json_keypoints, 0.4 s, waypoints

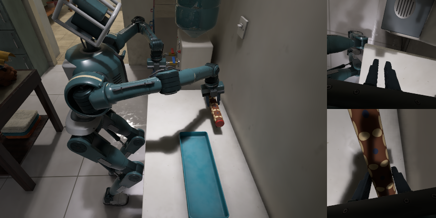R 614 -21 83, 21 -1 -98, 98 -2 21, 44. L 312 219 105, 1 0 -100, 100 -1 1, 15. Base. Camera 312 -829 752, 3 75 -66, 100 -4 0
{"right": {"points": [588.6, -19.3, 200.7, 582.8, -19.8, 76.6, 645.6, -21.3, 90.3]}, "left": {"points": [311.7, 218.9, 224.8, 329.8, 219.0, 104.9, 295.2, 219.2, 104.7]}, "base": [0.0, 0.0, 0.000]}

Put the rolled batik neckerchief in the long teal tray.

{"right": {"points": [561.1, -108.3, 214.3, 555.8, -108.3, 90.7, 615.0, -109.8, 102.9]}, "left": {"points": [311.9, 218.7, 224.8, 329.9, 218.8, 104.9, 295.4, 219.0, 104.7]}, "base": [-0.1, -0.1, 0.000]}
